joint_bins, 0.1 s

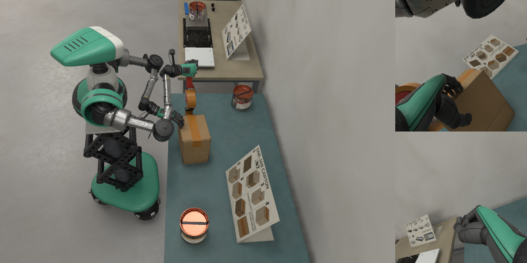R joints 73 22 -67 114 17 -69 134, 515 128 1219, 38 84 -38, 92 -40 3, 0, tips 35 65 102, 21 42 64, 6 41 64, -10 37 60, -21 33 59. L joints 70 15 -101 121 -5 -84 90, 369 -141 987, 45 -21 -87, -79 36 -50, 58, tips 15 -11 124, 21 -83 125, 5 -83 125, -12 -84 121, -27 -86 109. Torso joints 325. Base. Camera 265 -1183 2209, 14 62 -77, 98 -17 4

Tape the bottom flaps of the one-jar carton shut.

128 133 137 132 134 130 130 0 128 128 128 128 128 128 128 128 128 128 128 128 128 128 128 128 128 128 128 128 128 128 114 128 128 128 128 128 128 128 128 128 128 128 128 128 128 128 128 128 128 128
